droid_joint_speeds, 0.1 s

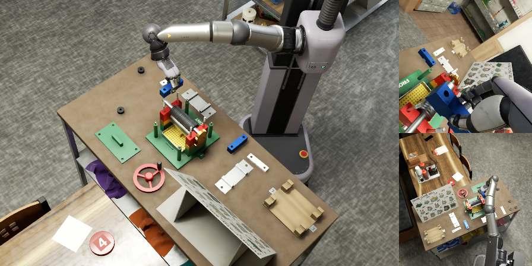R joints 144 41 -87 51 -114 108 54, 279 -594 277, 4 -5 -100, 76 65 0, 19, tips 12 27 106, 19 58 108, 3 58 109, -11 69 102. Torso joints 765. Base. Camera 1378 -622 1646, -54 7 -84, 4 100 6

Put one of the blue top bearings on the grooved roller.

[-0.05, 0.00, 0.05, 0.14, 0.03, -0.09, -0.07, 0.95, 0.000, 0.000, 0.000, 0.000, 0.000, 0.000, 0.000, 0.000, 0.000, 0.000, 0.000, 0.000, 0.000, 0.000, 0.000, 0.00]
